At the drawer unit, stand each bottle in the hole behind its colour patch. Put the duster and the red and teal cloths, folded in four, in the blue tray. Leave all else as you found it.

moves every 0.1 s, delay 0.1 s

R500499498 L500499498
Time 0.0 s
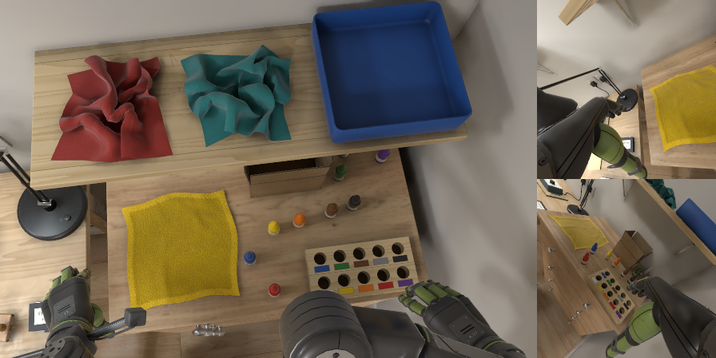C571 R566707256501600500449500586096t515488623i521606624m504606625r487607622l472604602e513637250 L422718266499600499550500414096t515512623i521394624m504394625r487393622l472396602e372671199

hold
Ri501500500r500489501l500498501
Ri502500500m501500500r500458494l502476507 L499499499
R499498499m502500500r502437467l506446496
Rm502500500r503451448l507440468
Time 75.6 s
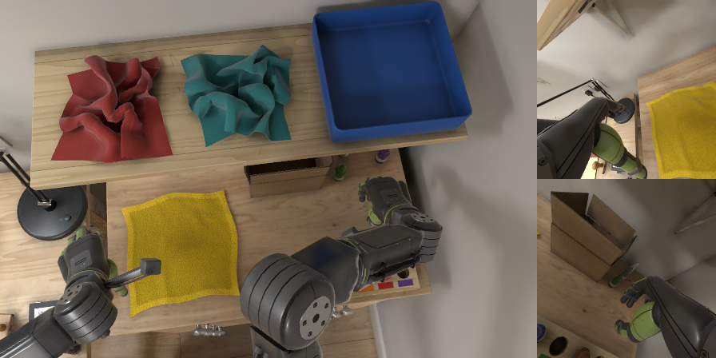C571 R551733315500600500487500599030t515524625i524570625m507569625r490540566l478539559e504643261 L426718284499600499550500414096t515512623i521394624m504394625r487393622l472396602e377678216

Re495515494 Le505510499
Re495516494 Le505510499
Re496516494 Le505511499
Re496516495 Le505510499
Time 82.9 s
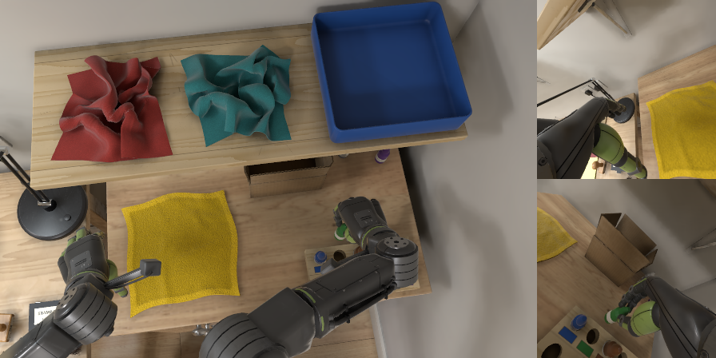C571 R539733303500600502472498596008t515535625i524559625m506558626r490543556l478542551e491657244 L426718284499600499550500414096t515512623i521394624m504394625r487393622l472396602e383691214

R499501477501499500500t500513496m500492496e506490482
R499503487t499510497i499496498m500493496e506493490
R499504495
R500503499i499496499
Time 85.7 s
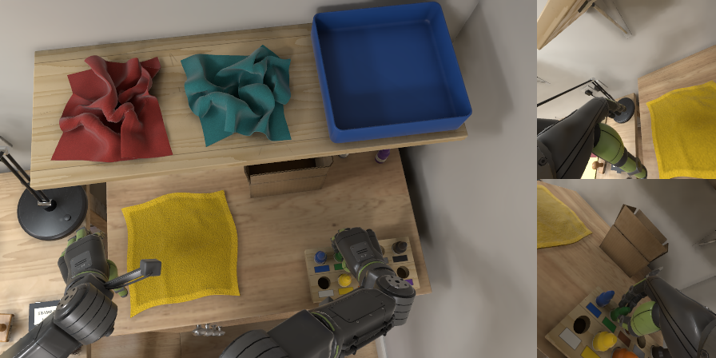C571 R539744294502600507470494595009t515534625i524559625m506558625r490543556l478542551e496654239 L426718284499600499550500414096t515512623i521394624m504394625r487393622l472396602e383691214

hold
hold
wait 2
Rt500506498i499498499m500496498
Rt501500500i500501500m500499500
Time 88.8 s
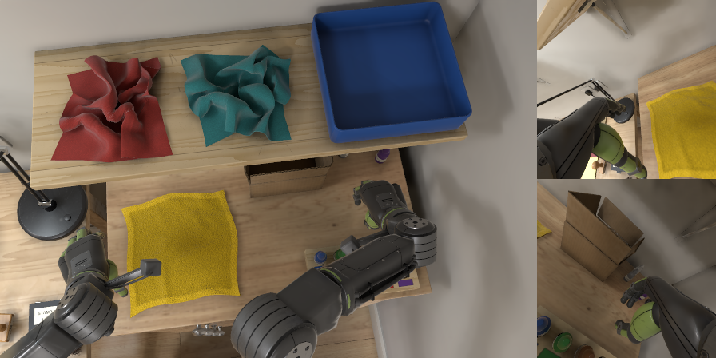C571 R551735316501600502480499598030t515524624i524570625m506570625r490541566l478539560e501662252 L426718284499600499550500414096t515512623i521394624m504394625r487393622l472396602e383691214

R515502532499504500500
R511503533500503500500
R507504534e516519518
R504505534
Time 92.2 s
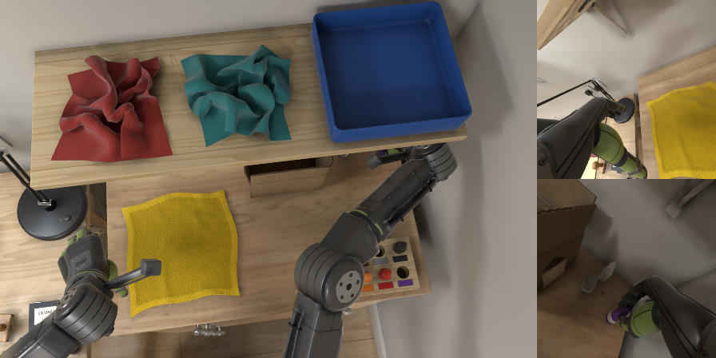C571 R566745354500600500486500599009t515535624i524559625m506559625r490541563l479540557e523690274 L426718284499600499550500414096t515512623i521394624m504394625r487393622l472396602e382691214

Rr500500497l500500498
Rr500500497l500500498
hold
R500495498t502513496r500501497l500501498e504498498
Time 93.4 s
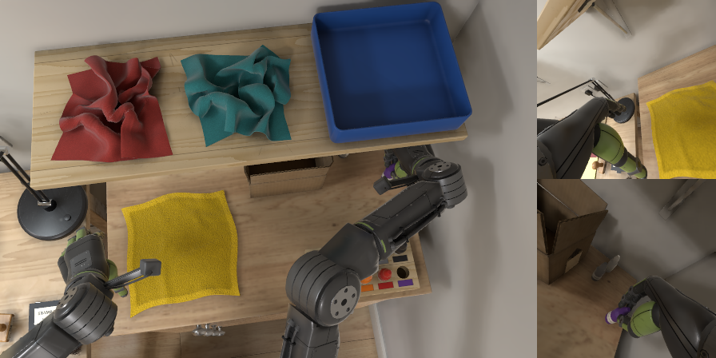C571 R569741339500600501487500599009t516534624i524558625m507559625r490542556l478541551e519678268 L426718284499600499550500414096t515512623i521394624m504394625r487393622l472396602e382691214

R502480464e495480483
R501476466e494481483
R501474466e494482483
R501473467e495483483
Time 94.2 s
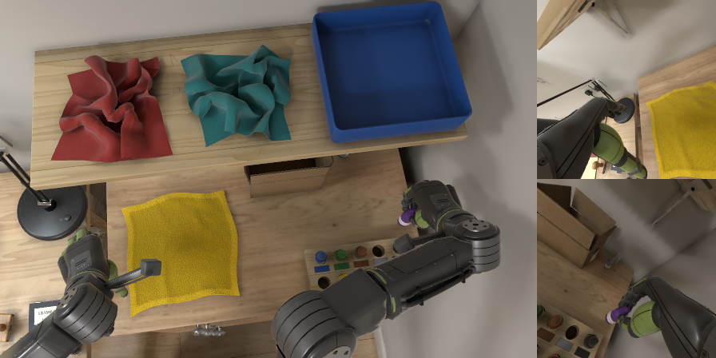C571 R571724309501600500487500599009t516534624i524558625m507559625r490543556l478541551e513660251 L426718284499600499550500414096t515512623i521394624m504394625r487393622l472396602e382691214

R502496460e495493489
R501501461e493499499
R501505465e494504507
R501514476501500501500e500504506
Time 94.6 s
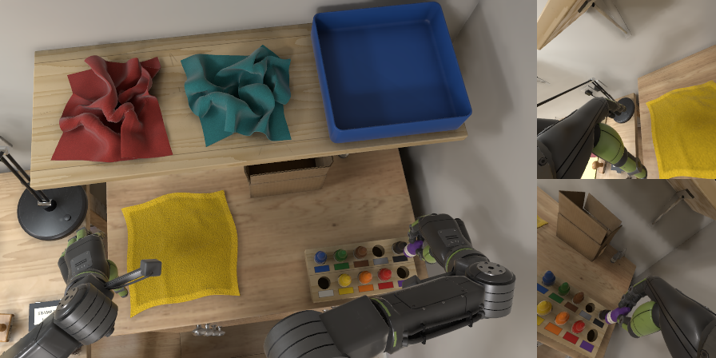C571 R572722292501600501487500599009t516534624i524558625m507559625r490543556l478541551e510657246 L426718284499600499550500414096t515512623i521394624m504394625r487393622l472396602e383691214

R500522485503500501500
R500524492503500501500
R500521496502501500500
R499515498501500500500
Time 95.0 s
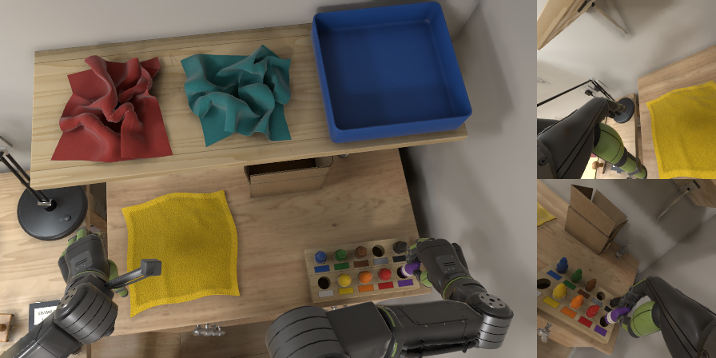C571 R572730285499600504487496599009t516534624i524558625m507559625r490543556l478541551e511657247 L426718284499600499550500414096t515512623i521394624m504394625r487393622l472396602e383691214

R499508498
R499503499
hold
hold
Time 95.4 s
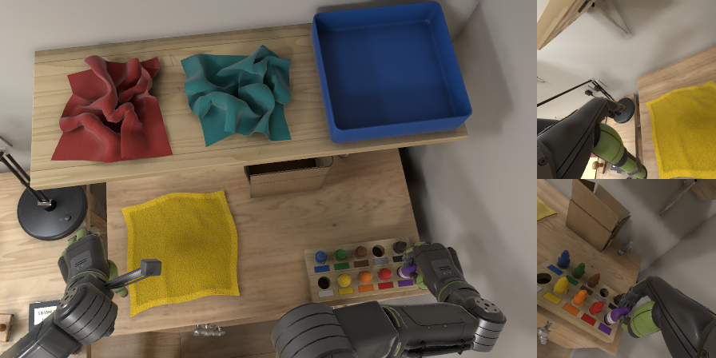C571 R572735285499600505487495599009t516534624i524558625m507559625r490543556l478541551e513658248 L426718284499600499550500414096t515512623i521394624m504394625r487393622l472396602e383691214

hold
R500499499
R500501499501500499500
R501501499502500499500
R500501499
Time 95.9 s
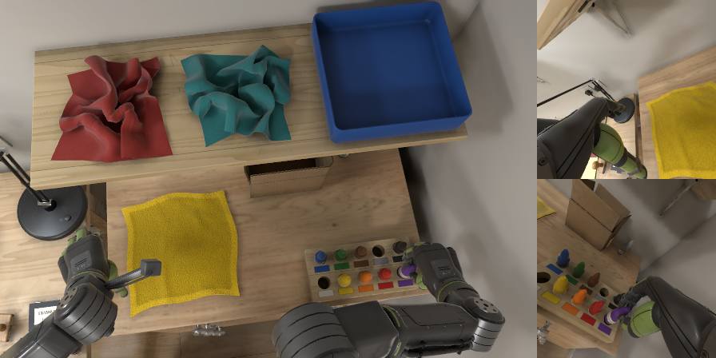C571 R572736285500600506487495599009t516534624i524558625m507559625r490543556l478541551e513658248 L426718284499600499550500414096t515512623i521394624m504394625r487393622l472396602e383691214

R500502499501500500500
R500504499
R500504499
R499504499
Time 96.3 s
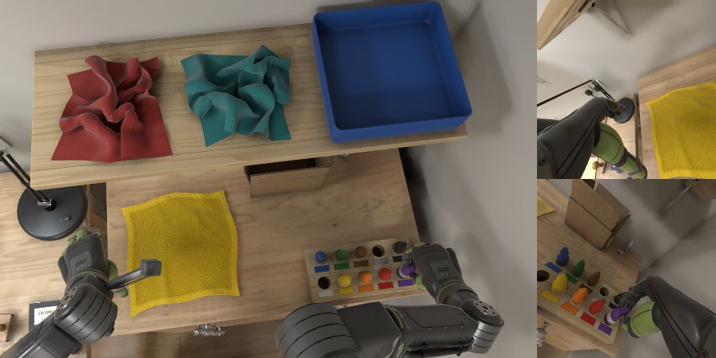C571 R573738285500600507487493599009t516534624i524558625m507559625r490543556l478541551e514658248 L426718284499600499550500414096t515512623i521394624m504394625r487393622l472396602e383691214

R499504499
R500504499
R500504499
R499505499
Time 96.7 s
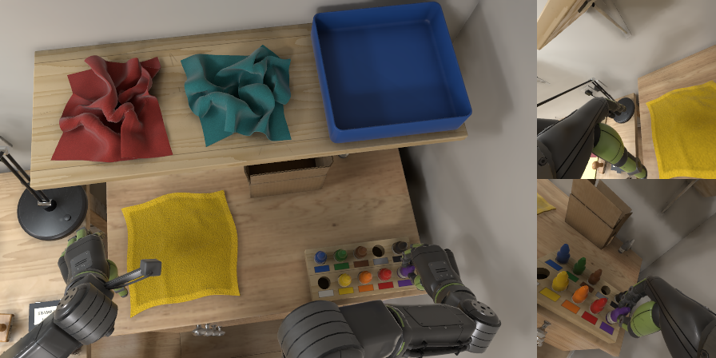C571 R573740285500600507487493599009t516534624i524558625m507559625r490543556l478541551e515659249 L426718284499600499550500414096t515512623i521394624m504394625r487393622l472396602e383691214

R499505499
R500504499
R500504499
R499504499
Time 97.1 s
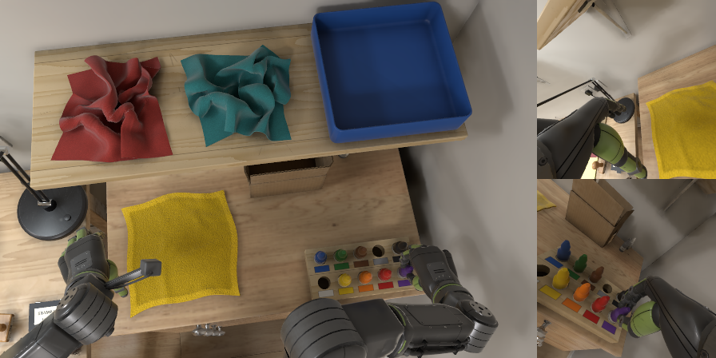C571 R573743285500600507487493599009t516534624i524558625m507559625r490543556l478541551e516659249 L426718284499600499550500414096t515512623i521394624m504394625r487393622l472396602e383691214

R499504499
hold
R499498499
R500499499
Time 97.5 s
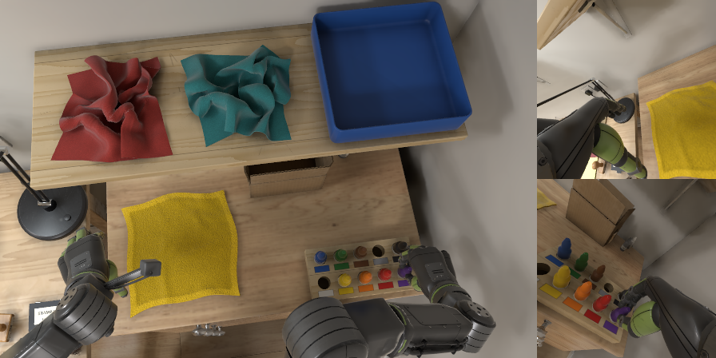C571 R573744285500600507487493599009t516534624i524558625m507559625r490543556l478541551e516660250 L426718284499600499550500414096t515512623i521394624m504394625r487393622l472396602e383691214

R500499499
hold
hold
hold
Rt502510497i499495498m499494497
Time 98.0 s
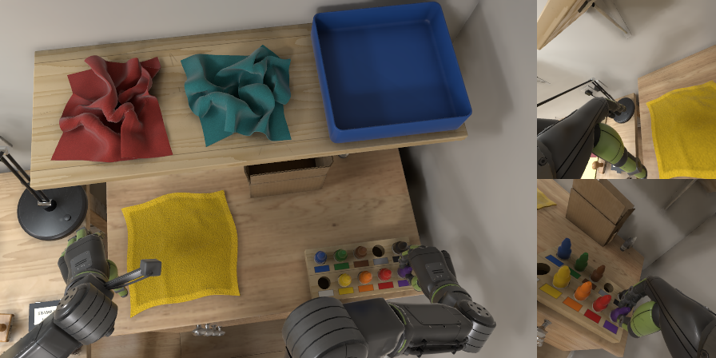C571 R573744285500600507487493599009t516534624i524558625m507559625r490543556l478541551e516660250 L426718284499600499550500414096t515512623i521394624m504394625r487393622l472396602e383691214

Rt501504499i499498499m500498499
Rt500499500i500501500m500501500
Rt500497500i500503500m500503500
Rt500495500i500505500m500505500
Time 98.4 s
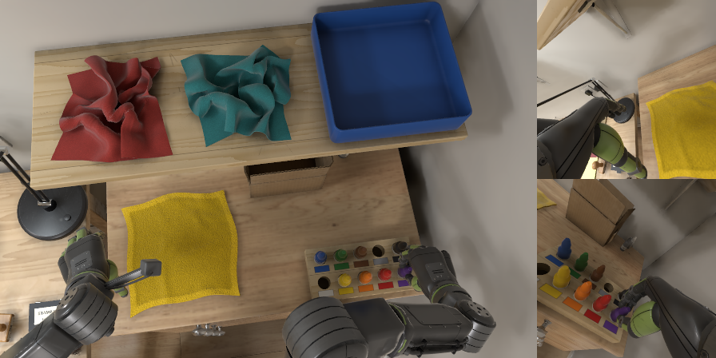C571 R573744285500600507487493599012t516533624i524560625m507560625r490543556l478541551e516660250 L426718284499600499550500414096t515512623i521394624m504394625r487393622l472396602e383691214

Rt499491500i500510500m500510500r500498503l500499503
Rt499494500i500507500m500508500r500498506
Rm500504500r500498506l501498504
Rr500500502l501499504
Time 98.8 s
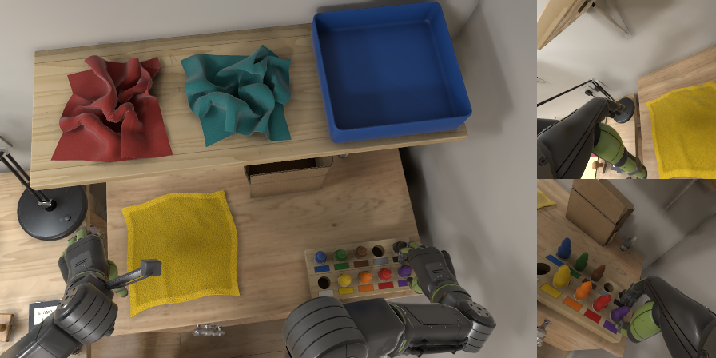C571 R573744285500600507487493599028t515525624i524569625m507569625r490540560l478540554e516660250 L426718284499600499550500414096t515512623i521394624m504394625r487393622l472396602e383691214

Rr500500502l501499504
Rr500500502l500500503
hold
Rr500500502l500500501
Rr500500502
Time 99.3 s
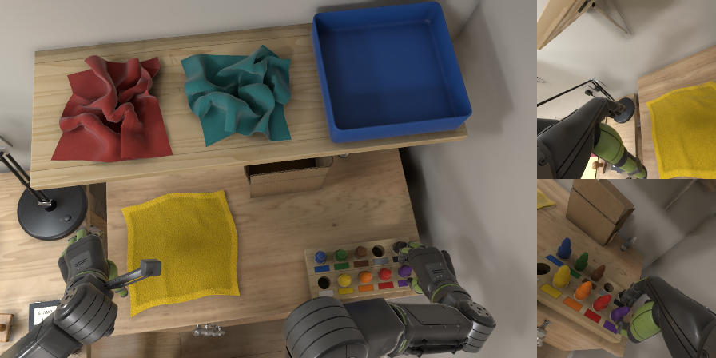C571 R573744285500600507487493599029t515525624i524569625m507569625r490540565l478539559e516660250 L426718284499600499550500414096t515512623i521394624m504394625r487393622l472396602e383691214

Rr500500502
hold
R500496499
R500492499
R499487498
R499483499
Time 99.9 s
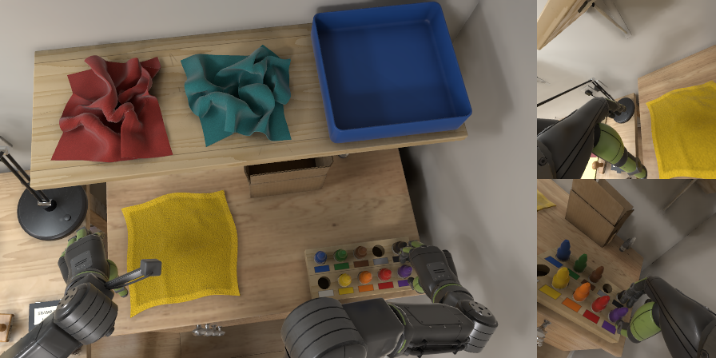C571 R573742285500600507487493599029t515525624i524569625m507569625r490540566l478539559e516660250 L426718284499600499550500414096t515512623i521394624m504394625r487393622l472396602e383691214

R499480501
R498479504
R496486512499499500500
R494494521499497500500
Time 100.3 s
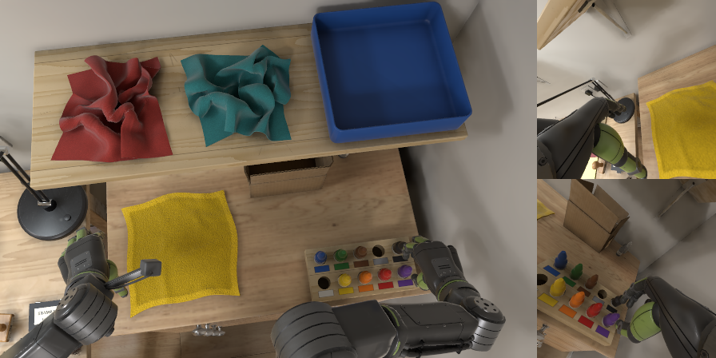C571 R572734287500600507487493599029t515525624i524569625m507569625r490540566l478539559e513658248 L426718284499600499550500414096t515512623i521394624m504394625r487393622l472396602e383691214

R493500526499497500500
R493501528499497500500
R493500527498497500500e500508510
R493500527499497500500e501507509
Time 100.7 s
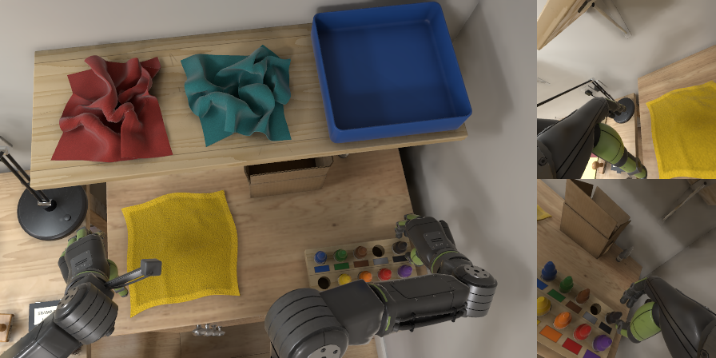C571 R569734298500600504482496598029t515525624i524569625m507569625r490540566l478539559e511662253 L426718284499600499550500414096t515512623i521394624m504394625r487393622l472396602e383691214

R493500527499497500500e501509511
R493500527499497500500e501510511
R492501527499496499500
R493501527499496499500
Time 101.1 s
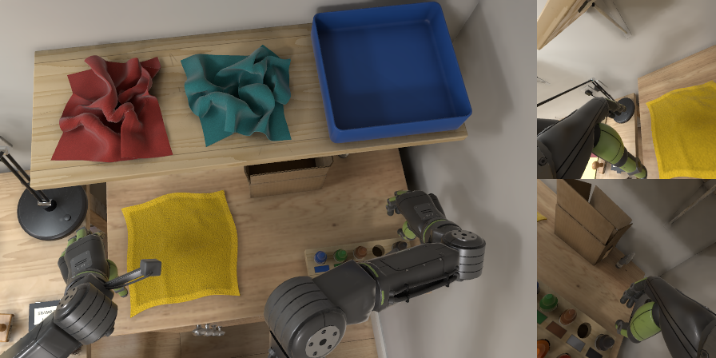C571 R566735311500600501477498597029t515525624i524569625m507569625r490540566l478539559e511665257 L426718284499600499550500414096t515512623i521394624m504394625r487393622l472396602e383691214

R492501527499497500500
R492501526500498500500
R492502526501497500500
R492503526501497500500
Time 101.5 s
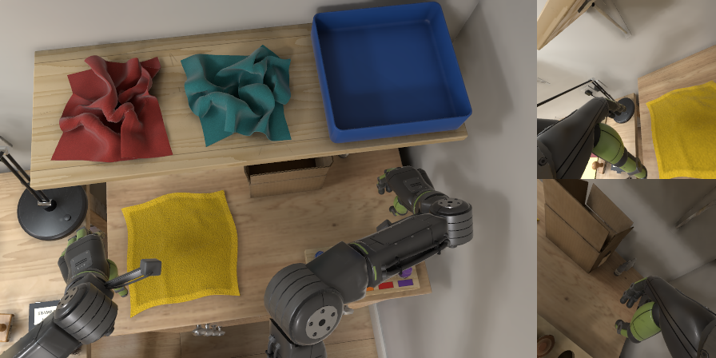C571 R563736323500600500473500596029t515525624i524569625m507569625r490540566l478539559e511670262 L426718284499600499550500414096t515512623i521394624m504394625r487393622l472396602e383691214

R491504526500498500500e505512510
R491504526500498500500e506512509
R492503526501497500500
R492503525
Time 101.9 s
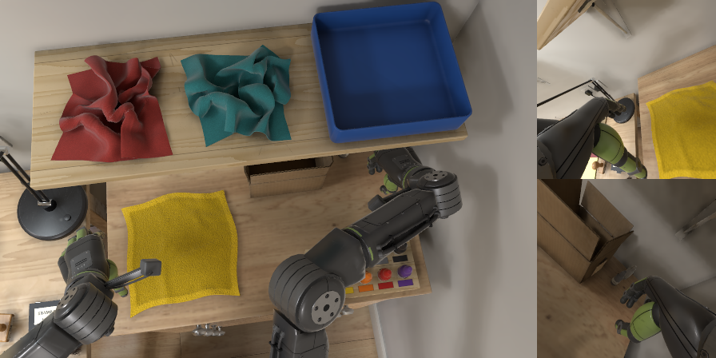C571 R559739335500600500469500595029t515525624i524569625m507569625r490540566l478539559e513676267 L426718284499600499550500414096t515512623i521394624m504394625r487393622l472396602e383691214

R491503526501498500500
R491503526501497500500
R491503526
R491503525500498500500
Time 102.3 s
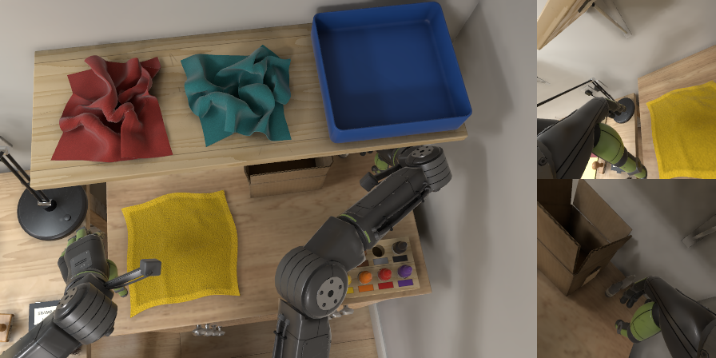C571 R555741347500600500465500594029t515525624i524569625m507569625r490540566l478539559e515683271 L426718284499600499550500414096t515512623i521394624m504394625r487393622l472396602e383691214

R490503524
R488503522
R484501514
R481500504e489498500
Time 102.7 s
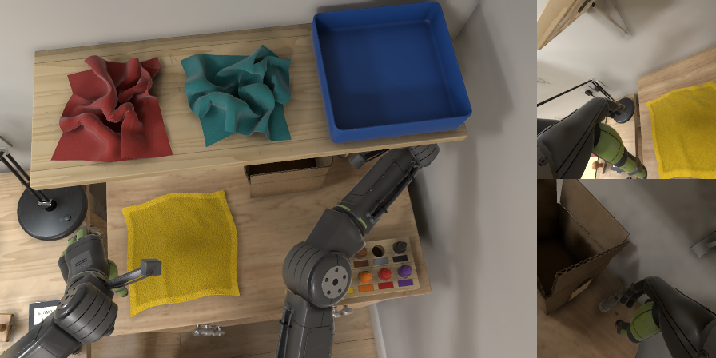C571 R551743357500600499464501593029t515525624i524569625m507569625r490540566l478539559e518691276 L426718284499600499550500414096t515512623i521394624m504394625r487393622l472396602e382691214

R482501497
R487502494
R493503495
R497503498
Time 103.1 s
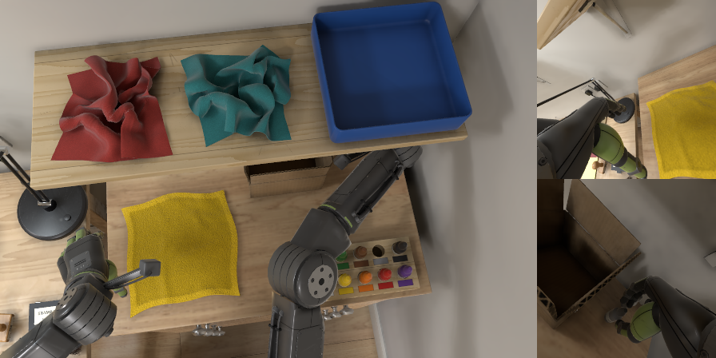C571 R544744357500600500464500593029t515525624i524569625m507569625r490540566l478539559e513689275 L426718284499600499550500414096t515512623i521394624m504394625r487393622l472396602e382691214

R500502499
hold
hold
R499498498
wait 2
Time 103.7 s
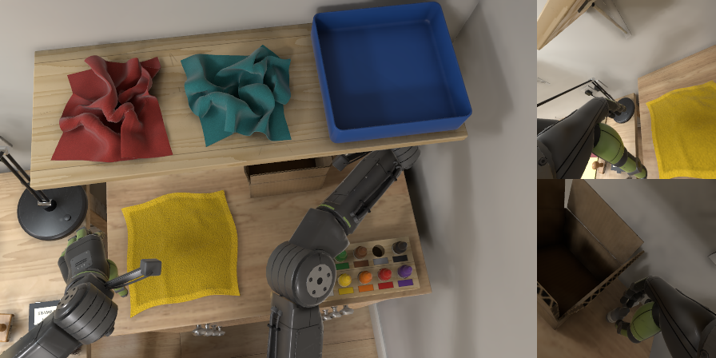C571 R544745357500600500464500593029t515525624i524569625m507569625r490540566l478539559e512690275 L426718284499600499550500414096t515512623i521394624m504394625r487393622l472396602e382691214

Rt500504500i499495500m500495500
hold
Rt500504500i500495500m500495500
Rt500504500i500495500m500495500
Ri500495500m500495500
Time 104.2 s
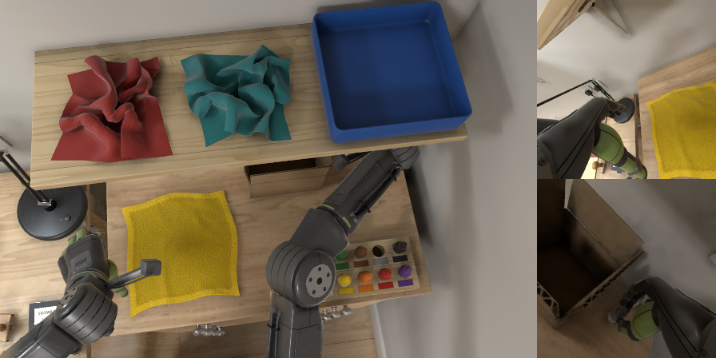C571 R544745357500600500464500593020t515529624i524564625m507564625r490540566l478539559e512690275 L426718284499600499550500414096t515512623i521394624m504394625r487393622l472396602e382691214

Rt500504500i500495500m500495500
Rt500504500i500495500m500495500
Rt500499500m500494500
Rt500504499i499498499m499498499
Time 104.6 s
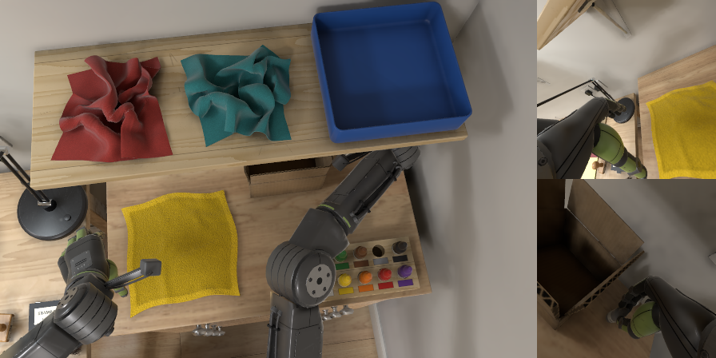C571 R544745357500600500464500593012t515532625i524559626m507559626r490540566l478539559e512690275 L426718284499600499550500414096t515512623i521394624m504394625r487393622l472396602e382691214

Rt501511496i499497498m499497497r500500497l501500498
Rt501515495i499496498m499497497
Rt501513496i499495498m500496498r500500497l501501497
Rt501511497i499493498m500494498r500500497
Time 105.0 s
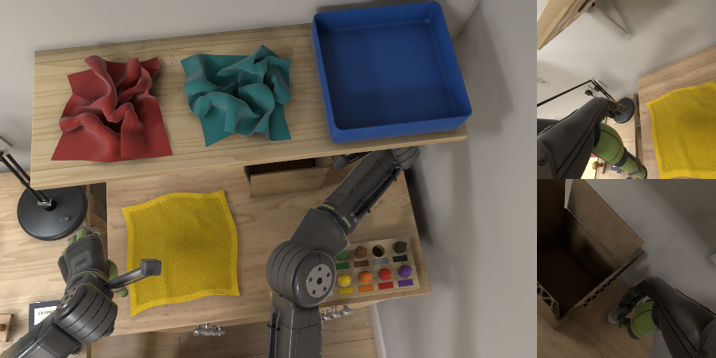C571 R544745357500600500464500593009t515534624i524558625m506558625r490540564l479539558e512690275 L426718284499600499550500414096t515512623i521394624m504394625r487393622l472396602e382691214

Rr500500497l500500498
Rm500494497r500500497l500500498
Rt501512496m500494497r500500497l500500498
R499495498l500501498
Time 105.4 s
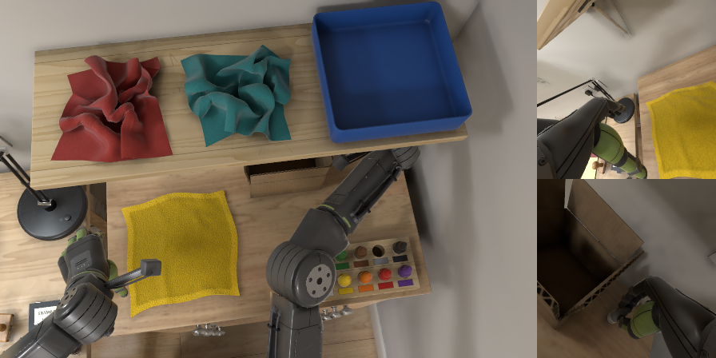C571 R544745357500600500464500593009t515533624i524558625m506558625r490540560l479540555e512690275 L426718284499600499550500414096t515512623i521394624m504394625r487393622l472396602e382691214

R500491497t501513496r500501498l500501498
R502490492i498493497r500501498l500501498
R505492485
R508495476
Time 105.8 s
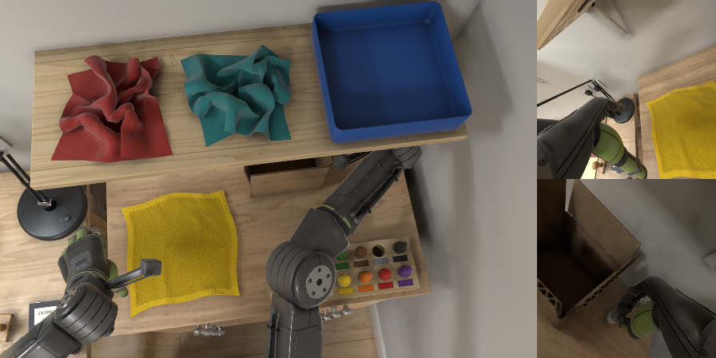C571 R544743355500600500464500593009t515534624i524558625m506558625r490541558l478541552e511688275 L426718284499600499550500414096t515512623i521394624m504394625r487393622l472396602e382691214

R511496469r500501499l500501499e497481489
R512496465
R513497464
R512496464500501500500r499502499
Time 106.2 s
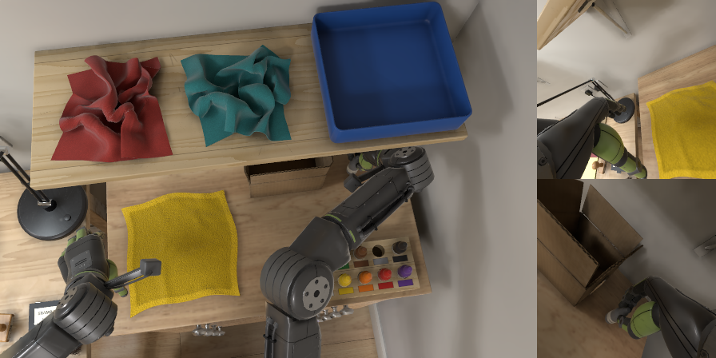C571 R549742343500600500464499593009t515534624i523558625m506558625r490542556l478542551e509680270 L426718284499600499550500414096t515512623i521394624m504394625r487393622l472396602e382691214

R511493464500502500500
R509490464500504500500e495482485
R507487464499506500500e494482484
R506486464499507499500e491484484
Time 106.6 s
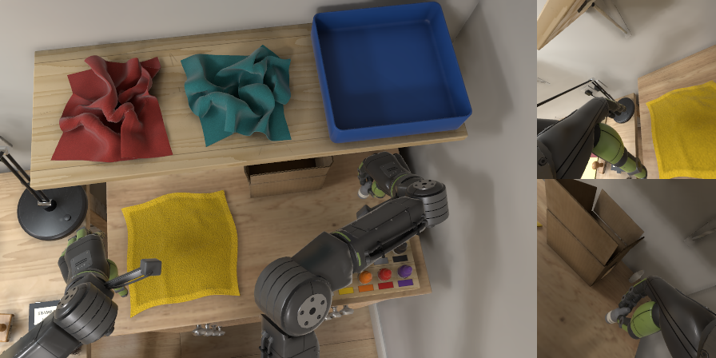C571 R554740328500600501467499594009t515534624i523558625m506558625r490543556l478542551e507672264 L426718284499600499550500414096t515512623i521394624m504394625r487393622l472396602e383691214

R507486465500507499500
R507489464500506500500
R506492464500505501500
R505496465500503501500
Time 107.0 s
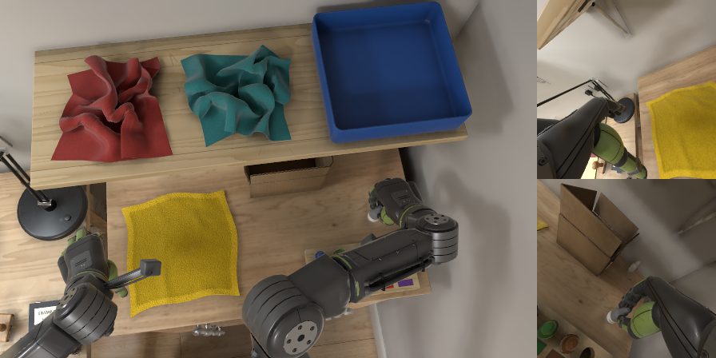C571 R557734313500600501477499597009t515534624i523558625m506558625r490543556l478542551e503665257 L426718284499600499550500414096t515512623i521394624m504394625r487393622l472396602e383691214

R505498466501502501500
R504500472e503490489
R503501479500501500500
R501503488500501500500
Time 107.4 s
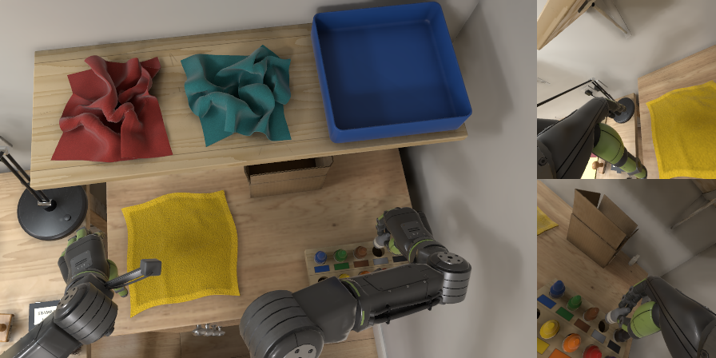C571 R560734300499600503481497598009t515534624i523558625m506558625r490543556l478542551e503661251 L426718284499600499550500414096t515512623i521394624m504394625r487393622l472396602e383691214

R500504495
R500503499
hold
hold
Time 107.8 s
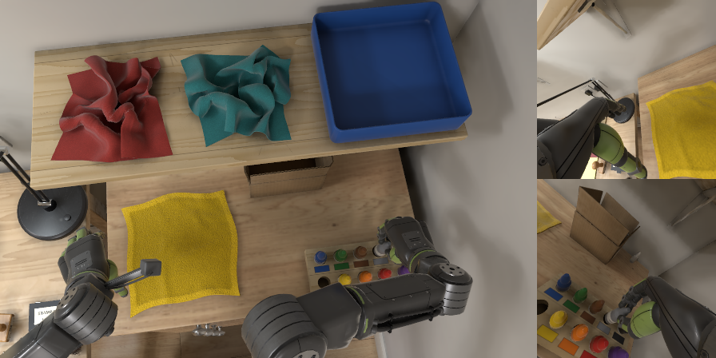C571 R560736297499600503481497598009t515534624i523558625m506558625r490543556l478542551e503660251 L426718284499600499550500414096t515512623i521394624m504394625r487393622l472396602e383691214

R499498498
hold
hold
Rt500512496
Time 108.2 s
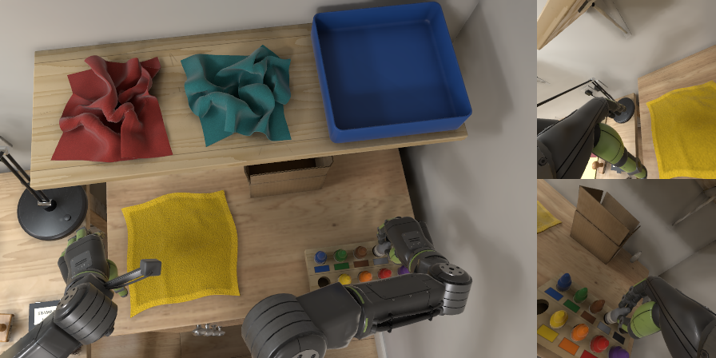C571 R560736297499600503481497598009t515534624i523558625m506558625r490543556l478542551e503660251 L426718284499600499550500414096t515512623i521394624m504394625r487393622l472396602e383691214

R500500499
R500501499501500499500
R499501499
R499500499501501499500
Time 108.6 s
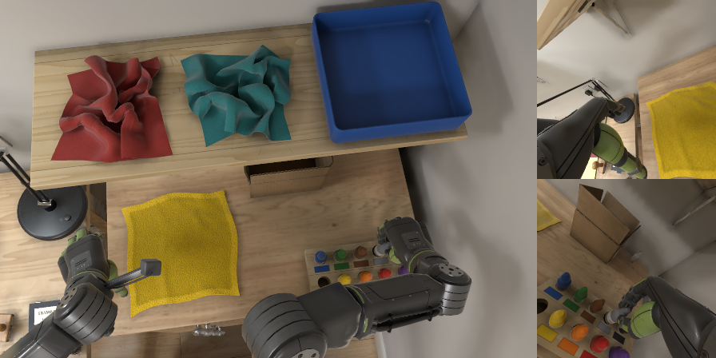C571 R560737297500600503481497598009t515534624i523558625m506558625r490543556l478542551e503660251 L426718284499600499550500414096t515512623i521394624m504394625r487393622l472396602e383691214

R499501499
R499503499
R500504499
R500505498
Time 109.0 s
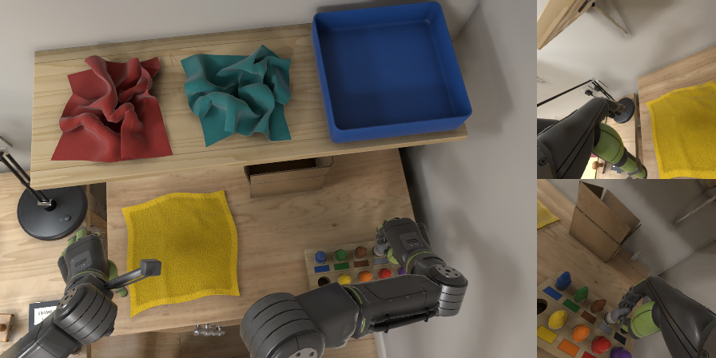C571 R560738297501600504482496598009t515534624i523558625m506558625r490543556l478542551e503661251 L426718284499600499550500414096t515512623i521394624m504394625r487393622l472396602e383691214

R499505498501500500500
R499504499
R500504499
R500504499
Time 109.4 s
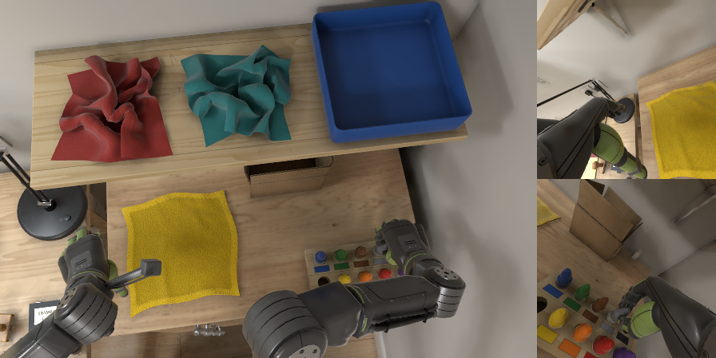C571 R560741297501600505482496598009t515534624i523558625m506558625r490543556l478542551e504661252 L426718284499600499550500414096t515512623i521394624m504394625r487393622l472396602e383691214

R500504499
R499504499
R499504498
R500504498
